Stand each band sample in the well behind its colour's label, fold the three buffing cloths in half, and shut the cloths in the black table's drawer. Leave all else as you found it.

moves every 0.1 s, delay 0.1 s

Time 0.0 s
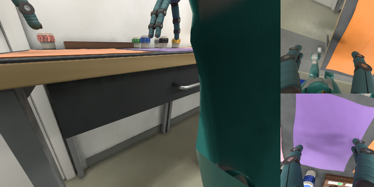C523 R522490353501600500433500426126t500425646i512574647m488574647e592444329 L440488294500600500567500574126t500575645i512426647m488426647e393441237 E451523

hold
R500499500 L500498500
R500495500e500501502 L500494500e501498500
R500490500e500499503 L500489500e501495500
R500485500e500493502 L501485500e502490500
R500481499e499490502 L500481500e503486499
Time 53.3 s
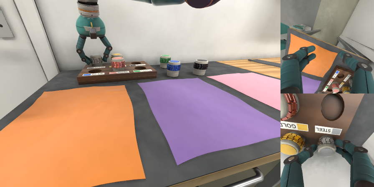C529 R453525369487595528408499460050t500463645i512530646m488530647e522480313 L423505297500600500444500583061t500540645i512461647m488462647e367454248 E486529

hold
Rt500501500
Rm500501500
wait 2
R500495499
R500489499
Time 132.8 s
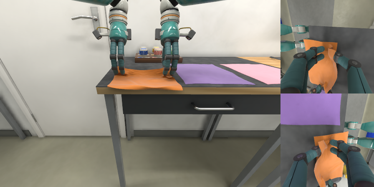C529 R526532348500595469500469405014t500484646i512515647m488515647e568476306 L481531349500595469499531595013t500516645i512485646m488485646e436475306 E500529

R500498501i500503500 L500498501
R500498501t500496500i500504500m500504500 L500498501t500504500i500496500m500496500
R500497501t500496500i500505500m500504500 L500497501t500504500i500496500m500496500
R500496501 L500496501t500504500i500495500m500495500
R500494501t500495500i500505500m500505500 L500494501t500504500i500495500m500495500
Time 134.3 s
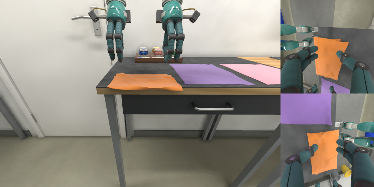C529 R526518346501595470500470405051t500465646i512533647m488534647e572465306 L481518346500595469499531595052t500535646i512466646m488466647e433465307 E500529

hold
R500500500
hold
hold
hold
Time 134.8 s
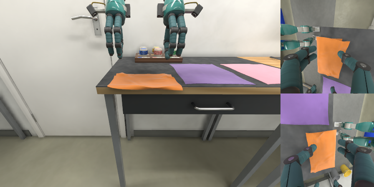C529 R526516345500595469500469405056t500463646i512536647m488535646e572464306 L481516346501595469499531595055t500537645i512464646m488464646e433464307 E500529

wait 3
R499501501501500500500 L501501501501500500500i500501500
R499502503503500500500 L501502503503500500500
R498504505507500500500 L501504505507500500500
R498506507510500501500 L501506506510500500500
R498509507512500501500 L501508507512500500500
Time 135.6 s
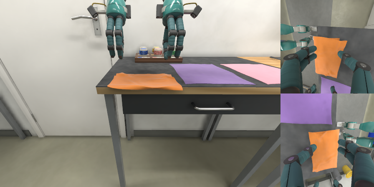C529 R525518347500597477500477403056t500463646i512536647m488535646e573464306 L481517347500597476499524597055t500537646i512465646m488464646e431464306 E500529

R499511508513500500500 L502510508513500500500
R498512507514500500500 L501512507514500500500
R498513506515500501500 L501514505515500500500
R499514503514500501500 L501514503515500500500
R500515501513500501500 L501514501513500500500
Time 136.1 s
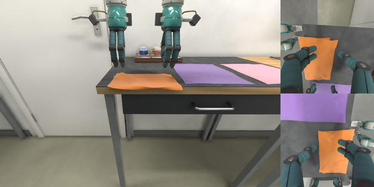C529 R524524351500600502501502400056t500463646i512536647m488535646e580465304 L482524352500600502499498600055t500537646i512465646m488464646e423466305 E500529

R500516501509500501500 L500516500509500500500
R499516500505500500500 L500516500505500500500
R499512500 L500512500
R500508500 L500508500
R501504500 L500504500
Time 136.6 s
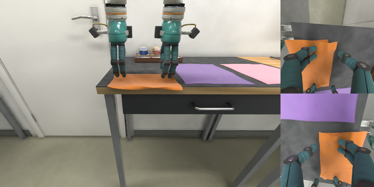C529 R524532352500599514501514401056t500463646i512536647m488535646e585469302 L482531352500599514499486599055t500537646i512465646m488464646e419469304 E500529

hold
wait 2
R500501500 L500500500
R500502500 L500502500
R500503500 L500504500
R500504500 L500504500
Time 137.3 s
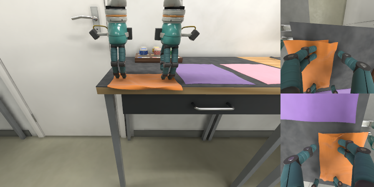C529 R524533352500599514501514401056t500463646i512536647m488535646e585470302 L482532352500599514499486599055t500537646i512465646m488464646e419470304 E500529

R500504500 L500503500
L500502500
L500502500i500499500
hold
R500502500i500500501 L500502499i500499501
R500502498 L500502497
R500501497 L500501496
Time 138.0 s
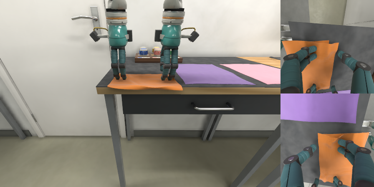C528 R524534352500599513501513401056t500463646i512536646m488535646e585470303 L482533352500599514499486599054t500537646i512465646m488465646e419470304 E500529

R500501497i500501500 L500501495i500497501
R500501497 L500501494i500496501
R500501496i500503500 L500501494m500499501
R500501496 L500502494i500495501
R500501497i500504501 L500502494
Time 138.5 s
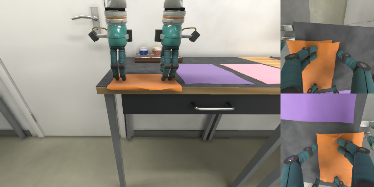C529 R524534350500599514501514401054t500463646i512533646m488535646e585470302 L482533349500599514499486599054t500537646i512467647m488465646e418470304 E500529

R500501497 L500501494
R500501497i500505501m500501501 L499501494i500494500m500498500
R500502497 Lm500498500
L500502498m500498500
Lm500498500
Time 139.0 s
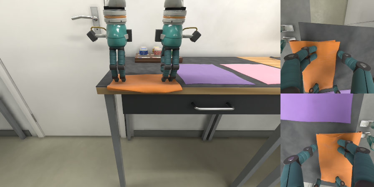C529 R524534349500599514501514401054t500463646i512534647m488535647e586470302 L482533347500599514499486599055t500537646i512464647m488465647e417470303 E500529

Ri500506500m500502500
Rm500503500 Li500496501
hold
Ri500505501 Lm500497500
Rm500503500
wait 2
Lm500499500
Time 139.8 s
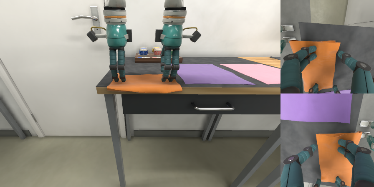C529 R524534349500599514501514401056t500463646i512536646m488536647e586470302 L482533347499599514499486599055t500537646i512464647m488464647e417470303 E500529

hold
R500500500t500498500i500507501m500505500 L500500499t500502500i500493501m500496500
R500497500i500508501 L500497499
R501491500501501500500 L500491500t500502500i500493500m500497500
R500484499502501501500i500505500m500499500 L500484500502500499500i500496500m500501500
R500482498506501501500i500498499 L500481498506500499500i500502499m500501500
R500484495510500500500i500496499 L499484495511500500500i500504500
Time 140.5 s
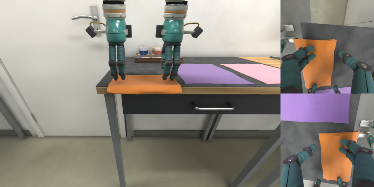C529 R524530348500599515500515401063t500461646i512543647m488540647e587468302 L482529347500599515499485599062t500539645i512457647m488461647e416468303 E500529

R500486492513500500500i500495500 L498486491513500500500m500501500
R499488488514500500500i500497500 L497488488514500500500
R499489484514500500500 L495490485514500500500
R499490481514500500500 L494491482514500500500
R499492478514501500500 L493492479513500500500
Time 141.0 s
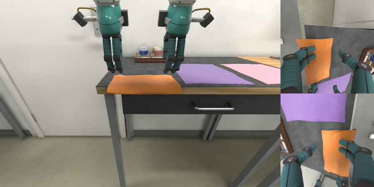C529 R524522344500593537500537407060t500461646i512539647m488539647e594464299 L481521342500592538499462592060t500539646i512461647m488462647e408464300 E500529

R499493475514501500500 L493493476513500500500
R499495475513500500500 L493495474513500500500
R499498476512500500500 L493497475512500500500e494499497
R499499480509500500500e498501502 L494499481509500500500
R499500486505500500500 L496500488506500500500
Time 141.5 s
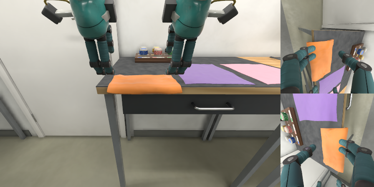C529 R523518331500580560500560420060t500461646i512538647m488539647e596465298 L477518330500580560499440580060t500539646i512461647m488462647e402463297 E500529

R499499493503500500500 L498500493
hold
hold
R500501500
hold
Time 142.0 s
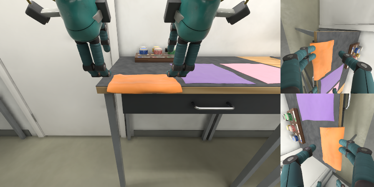C529 R519514325500577564500564423060t500461646i512538647m488539647e592461296 L472513324500577564499436577060t500539646i512461647m488462647e398460295 E500529

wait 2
B500498500
B500494500
B500489500
B500484500
B500480500
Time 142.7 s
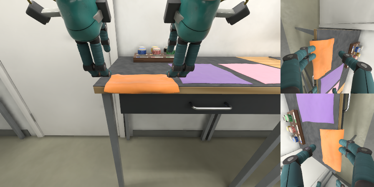C528 R526512327500577564500564423060t500461646i512538647m488539647e598459298 L480512326501577564499436577060t500539646i512461647m488462647e405458297 E500529

B500476500
B499473500
B499470500
B500467500
B500466500
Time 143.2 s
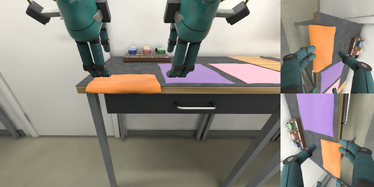C529 R525514325500577564500564423060t500461646i512538647m488539647e596461296 L479513323500577564499436577060t500539646i512461647m488462647e403460295 E500529

B500464500
B499463500
B499463500
B500463500
B500463500
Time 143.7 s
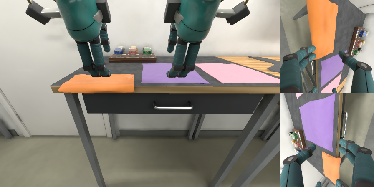C528 R525516326500577564500564423060t500461646i512538647m488539647e596463297 L479516325501577564500436577060t500539646i512461647m488462647e403462296 E500529

B500464500
B499467500
B499469501
B500472501
R500500500 B500475500
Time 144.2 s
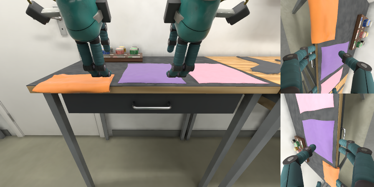C529 R529515323500577564500564423060t500461646i512538647m488539647e600462294 L482515322500577564500436577060t500539646i512461647m488462647e407461294 E500529

B500479499
B500482500
B500486500
B500491500
B500496500
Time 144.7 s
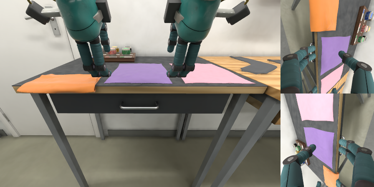C529 R525517324501577564499564423060t500461646i512538647m488539647e597464294 L479516324501577564501436577060t500539646i512461647m488462647e404463296 E500529

hold
hold
hold
hold
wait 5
R500502501t500496500i500504500m500504500 L500502501t500505500i500496500m500496500
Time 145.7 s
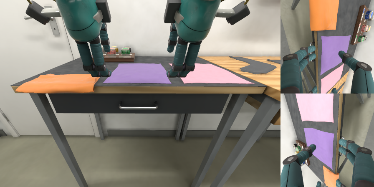C529 R523515326500577564500564423060t500461646i512538647m488539647e596462297 L476514325501577564500436577060t500539646i512461647m488462647e402461296 E500529

R499505502t500495500i500505500 L499505503m500495500
R498510504i500504500m500504500 L499510505
R497514507 L498514507t500502500
R497518508 L498518508
R497520508 L499520508
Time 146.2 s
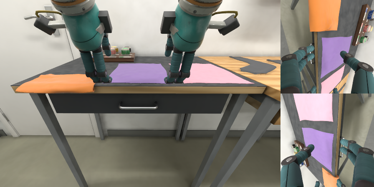C529 R522520328500577564500564423069t500457646i512542647m488542647e595464297 L476519327501577564500436577068t500543646i512458647m488457647e402463296 E500529

R498522508 L499521508
R498522508 L499522508
R499522507e499510500 L499522507e503510500
R499521506 L500521507
R499519505 L500520505
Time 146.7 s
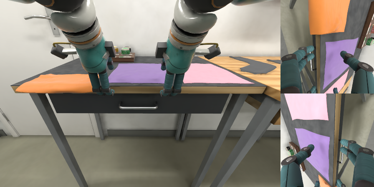C529 R521532332500577564500564423069t500456646i512542647m488543647e593472297 L475531332500577564500436577069t500544646i512458647m488457647e402470296 E500529

R500517504 L500518503500500501500
R500512503500500501500 L500512503
R500508501 L500507501
hold
R500501500 L500501500
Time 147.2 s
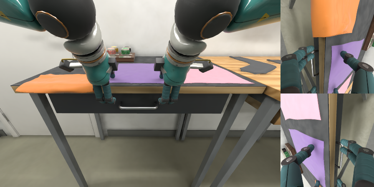C529 R521539334500577564500564423069t500456646i512542647m488543647e593477297 L475538333500577564500436577069t500544646i512458647m488457647e403475296 E500529

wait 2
R500501500 L500501500
R500503500 L500503500
R500505500 L500505500
R500506500 L500506500
R500506500 L500505500
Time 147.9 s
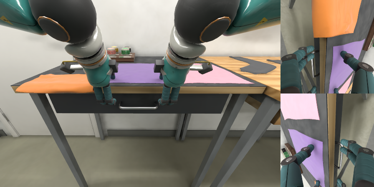C529 R521540334500576565500565424070t500456646i512542647m488543647e593477297 L475539333500577564500436577069t500544645i512458647m488457647e403476296 E500529

R500504501
R500503501
L500503501499500500500
R500502501t500503500i500498500m500498500 L500502500t500497500i500502499m500502500
R500501499t500511499i500492499m500492499 L500502499t500489499i500507499m500508499
R500501498t500506500i500497500m500497500 L500501497t500498500i500501500m500501500
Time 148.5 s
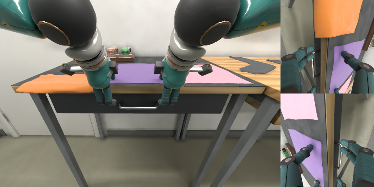C528 R521540334500576565500565424071t500454645i512542647m488542647e593478297 L475539333500576565500435576070t500546645i512459647m488458647e403476296 E500529

R500501496i500497500m500497500 L500501496499500500500t500487499i500507499m500508499
R500500495t500515499i500492499m500492499 L500500495t500498500i500501500m500501500
R500500495t500509500i500494500m500494500 L500500494t500487499i500509499m500509499
R500500495t500517498i500488499m500488499 L499500494t500499501i500501501m500501501
R500501495t500512498i500493499m500493499 L499500495t500488499i500507499m500507499
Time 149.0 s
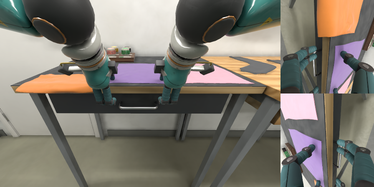C529 R521539332500576565500565424056t500459645i512532646m488533646e593478296 L475539331500576565500435576059t500542645i512466646m488466646e403476296 E500529

R501501495t500508499i500497500m500497500 L500500495t500499500i500500501m500500501
R501502494t500504500i500505501m500505501 L500500496t500487498i500508499m500508499
R501502494i500500501m500500501 L500500495t500500501i500500501m500501501
R500501495t500507500i500497500m500497500 L500499495t500488499i500507499m500507499
R500501495t500508499i500494499m500495499 L500500495t500499500i500500501m500499500
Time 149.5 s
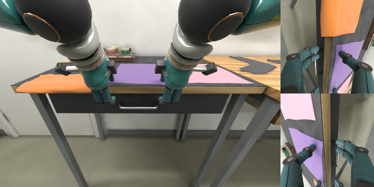C529 R521539330500576565500565424051t500461645i512529646m488529646e593478296 L475538329500576565500435576053t500541646i512471646m488471646e403477295 E500529

R500500495t500509499m500495499 L500499496t500487498i500508499m500507499
R500500495t500510498i500496499m500496499 L500500496t500499500i500500501m500499501
R500500495t500510499i500496500m500496500 L500499496t500488498i500508498m500507499
R500500495t500511498i500495499m500495499 L500499495t500501500i500500501m500500501
R501500495t500511498i500495499m500495499 L500499496t500489498i500507498m500507498
